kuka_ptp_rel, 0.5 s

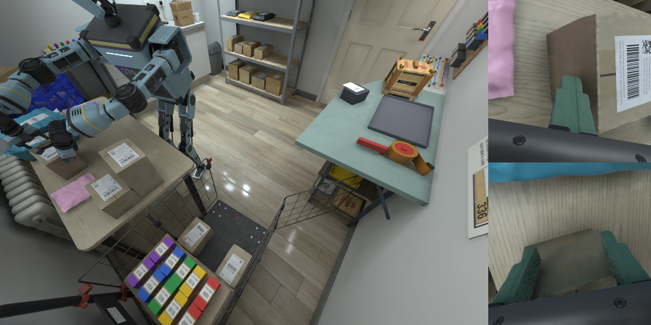R joints 107 22 -103 40 100 -87 118, 623 -292 850, -21 -2 -98, -96 19 20, 66. L joints 100 3 -89 48 -85 49 -164, 659 -63 862, 22 -51 -83, -43 -81 39, 0. Torso joints 435. Base. Camera 865 957 1490, -59 -23 -77, -35 94 -2

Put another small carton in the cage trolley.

R: PTP_REL {A1 -0.46, A2 -2.22, A3 0.41, A4 -2.13, A5 -0.16, A6 -0.23, A7 0.17}
L: PTP_REL {A1 -0.21, A2 -2.28, A3 0.01, A4 -2.28, A5 -0.12, A6 -0.14, A7 -0.03}
L: GRIP(0.3)
SET_base({forward -0.2, left -0.3, turn_left -0.02})
